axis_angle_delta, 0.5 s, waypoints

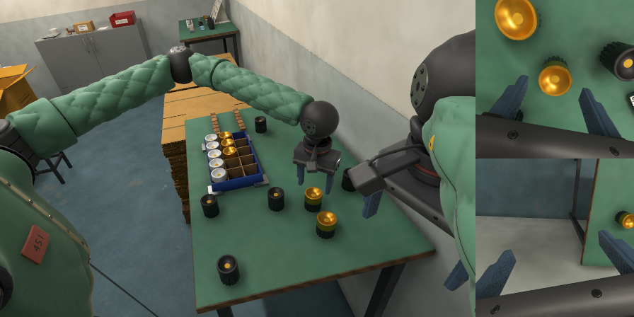R 654 -380 319, 0 0 -100, 0 100 0, 110. L 779 -56 94, 0 0 -100, -49 87 0, 68. Base. Camera 396 -490 638, 29 74 -61, 89 -44 -12

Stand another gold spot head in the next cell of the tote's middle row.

right position: 0.0 0.0 0.0
left position: 0.1 0.2 -3.4; rotation: 0.52 0.85 0.10 0.1
base: 0.0 0.0 0.0
